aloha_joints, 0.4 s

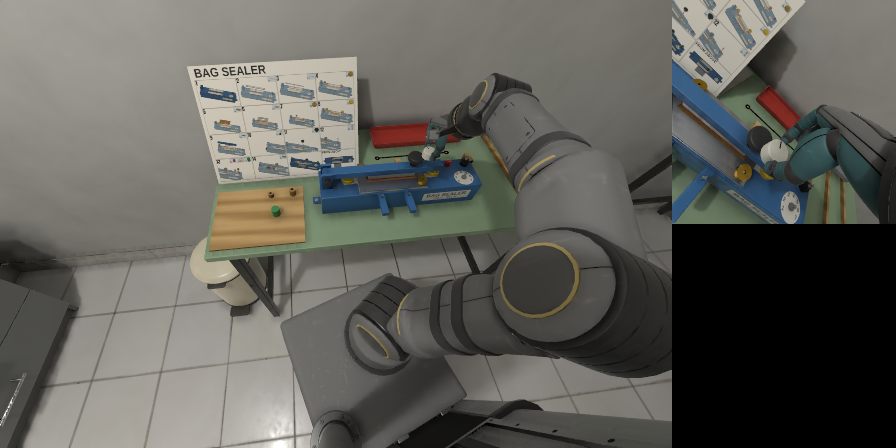R joints -20 -25 -61 116 -10 43 -20, 335 -267 958, 0 1 -100, 94 -35 0, 12, tips 13 23 104, 13 56 105, 5 37 53. Torso joints 415. Base. Head -25 57. Camera 2 129 1374, 49 -23 -84, -42 -91 0
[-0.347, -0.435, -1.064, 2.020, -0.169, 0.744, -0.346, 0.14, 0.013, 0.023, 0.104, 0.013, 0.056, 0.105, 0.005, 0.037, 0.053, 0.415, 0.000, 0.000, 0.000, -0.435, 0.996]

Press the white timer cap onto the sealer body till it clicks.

[-0.772, -0.477, -1.680, 1.859, -0.194, 0.671, -0.501, 0.00, 0.014, 0.035, 0.101, 0.014, 0.045, 0.102, 0.005, 0.037, 0.053, 0.415, 0.000, 0.000, 0.000, -0.435, 0.996]
